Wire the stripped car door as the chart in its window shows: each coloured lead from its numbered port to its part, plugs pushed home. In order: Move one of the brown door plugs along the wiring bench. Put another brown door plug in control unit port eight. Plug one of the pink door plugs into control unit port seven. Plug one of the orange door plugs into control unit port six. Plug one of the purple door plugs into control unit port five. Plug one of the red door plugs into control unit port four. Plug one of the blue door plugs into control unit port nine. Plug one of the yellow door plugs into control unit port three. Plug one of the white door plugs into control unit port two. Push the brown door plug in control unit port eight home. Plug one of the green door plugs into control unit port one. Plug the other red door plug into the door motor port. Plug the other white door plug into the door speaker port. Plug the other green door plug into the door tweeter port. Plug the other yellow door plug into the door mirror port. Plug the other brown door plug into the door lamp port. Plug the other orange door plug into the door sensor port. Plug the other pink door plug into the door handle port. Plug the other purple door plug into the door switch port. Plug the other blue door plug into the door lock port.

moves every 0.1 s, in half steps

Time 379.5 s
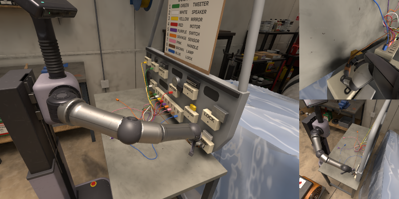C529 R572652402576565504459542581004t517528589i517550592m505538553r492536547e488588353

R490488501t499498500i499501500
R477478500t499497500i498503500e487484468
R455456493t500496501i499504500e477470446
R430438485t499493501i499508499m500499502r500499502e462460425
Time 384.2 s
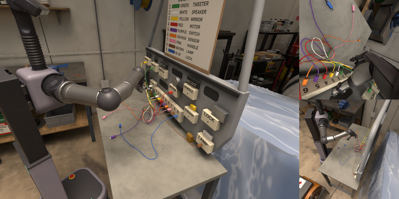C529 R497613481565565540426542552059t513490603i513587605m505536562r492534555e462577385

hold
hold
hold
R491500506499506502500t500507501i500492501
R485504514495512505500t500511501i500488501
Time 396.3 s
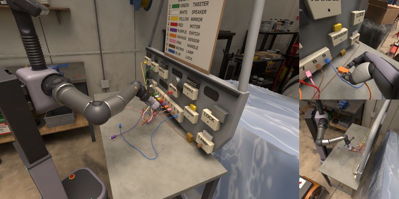C529 R519624445537576554562523425003t513527604i514548605m505538553r492536547e455584372

R586508426502540501500
R588508427502540501500
R587508438502538501500
R585510455502532501500
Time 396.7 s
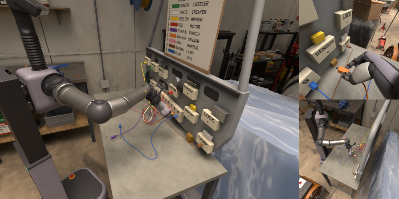C529 R535625432548575545543525413003t513527604i514548605m505538553r492536547e456584374

R577512478502522499500
R568514499
R554512510
R539510515
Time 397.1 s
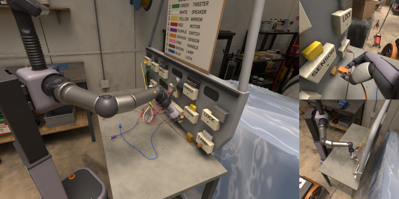C529 R547628430552575541534526410003t513527604i514548605m505538553r492536547e461582382

R524504512
hold
R503498503500500500500
hold
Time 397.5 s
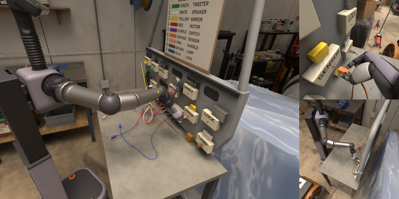C529 R551629431552575541534526410003t513527604i514548605m505538553r492536547e463582385

hold
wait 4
R501498504499498502500
R503500505499498504500
R506500509499498504500e507504513
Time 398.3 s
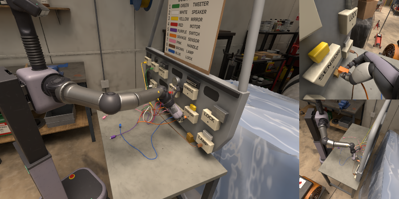C529 R551629431551576541535526410003t513527604i514548605m505538553r492536547e463581386

R508498506e507504513
R508498506e507504513
R509496504e507500513
R507498504e507500511
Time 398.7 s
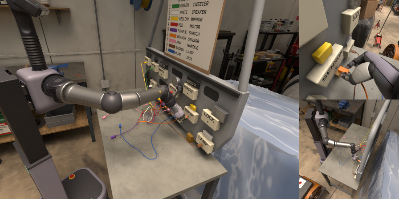C529 R553629432549577541534526410003t513527604i514548605m505538553r492536547e464582388

R505498505e504500509
Re502500508
hold
hold
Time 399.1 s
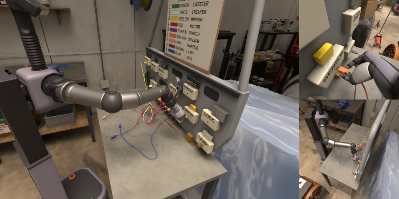C529 R553629432549577541534526410003t512528604i513548605m505538553r492536547e465582389

Rt504518494
hold
hold
R504498507t505526488i505475487
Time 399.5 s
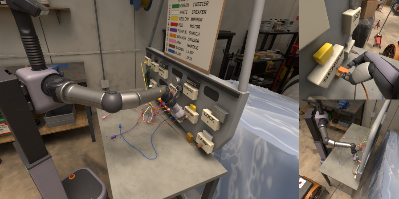C529 R553629432549576541534526410003t513527604i513548605m505538553r492536547e465582389

R509498510t505527487i505474486
R512498513t506528487i506473486
R512500515i506472485
R515500517
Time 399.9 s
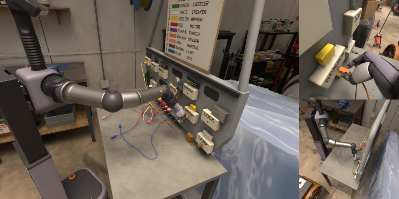C529 R554628433549577541534526410002t512529604i513549605m505538553r492536547e465582391

R516502521t506526488i506473486
R518502522t506524489i505474487
R519502524
R514500521t506522491i505475488
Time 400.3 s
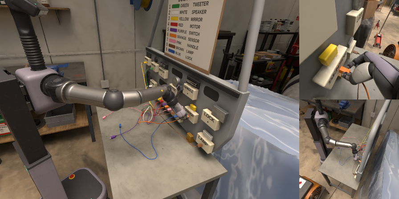C529 R555629434549577541534526410002t512529603i513549606m505538553r492536547e466581393

Rt504521491
Rt504520492
Ri505475488
Rt505519493
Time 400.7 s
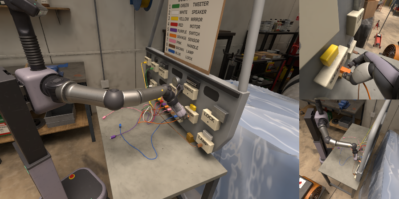C529 R556628434550577541534526410001t509530603i513550606m505538553r492536547e466581394

hold
R506502513t503509497i502487495
R500500506t501500500i500499500
R496496499t500498500i500501500
R490490494t500497500i500501500
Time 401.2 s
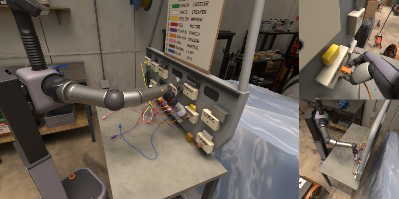C529 R556628435549576541535526410004t509529603i513554607m505538553r492536547e466581393

R478474487t500496500i500502499
R463458479t501492501i500507499m500500502r500499502
R447448473t502493501i500508499m500498504r500499504
R438448469t502494501i500505499m500500504r500499505
